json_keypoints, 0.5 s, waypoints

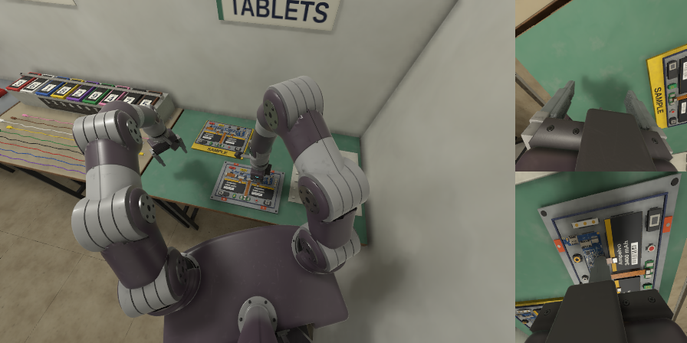R 384 -100 35, 2 0 -100, -90 44 -1, 0. L 545 243 88, 1 0 -100, 50 -87 1, 94. Base. Camera 7 -13 727, 51 -11 -85, -21 -98 0
{"right": {"points": [382.0, -100.1, 155.0, 392.8, -104.4, 35.1, 374.8, -95.7, 34.8]}, "left": {"points": [543.4, 243.7, 207.7, 572.9, 193.7, 88.2, 516.3, 292.6, 87.2]}, "base": [0.0, 0.0, 0.000]}

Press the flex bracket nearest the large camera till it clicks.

{"right": {"points": [382.9, -99.8, 152.0, 392.2, -104.4, 32.0, 374.2, -95.7, 32.0]}, "left": {"points": [545.6, 243.4, 206.4, 575.0, 193.5, 86.8, 518.3, 292.5, 86.1]}}
